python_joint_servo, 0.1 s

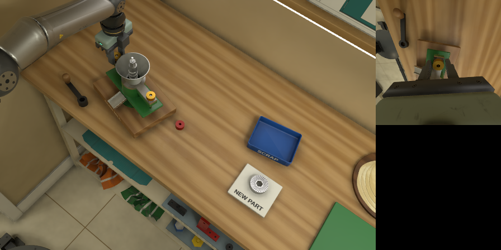R joints -12 60 -13 47 12 74 -89, 737 86 144, 0 0 -100, 100 2 0, 35. Torso joints 579. Base. Camera 228 -472 1052, 44 23 -87, 60 -79 10
arm.servo_j([-0.209, 1.042, -0.223, 0.821, 0.201, 1.292, -1.556])
arm.gripper.move(0.035)
torso.move(0.579)
base.move(0.000, 0.000, 0.000)

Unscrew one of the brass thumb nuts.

arm.servo_j([-0.239, 1.048, -0.298, 0.822, 0.268, 1.298, -1.093])
